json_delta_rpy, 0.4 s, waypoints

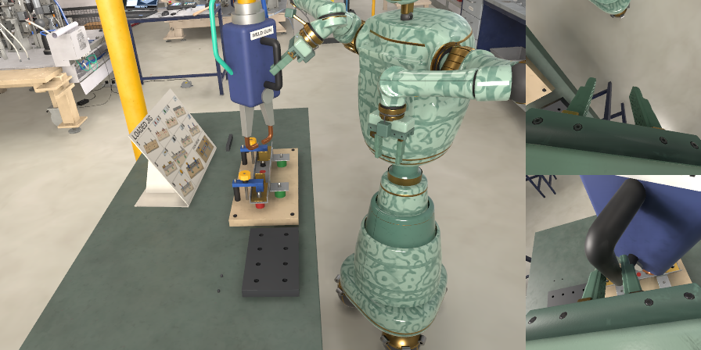R 516 -8 1297, 66 -40 -64, -52 -85 -1, 22. L 332 279 1083, 0 -1 -100, -33 94 -1, 52. Base. Camera 1085 1131 1693, -35 -79 -50, -89 44 -8

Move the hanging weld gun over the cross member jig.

{"right": {"position": {"x": 0.4, "y": 1.2, "z": -1.5}, "rotation": {"roll": -0.5, "pitch": 0.0, "yaw": 0.5}, "grip": 0.49}, "left": {"position": {"x": 0.4, "y": 0.4, "z": -0.1}}}
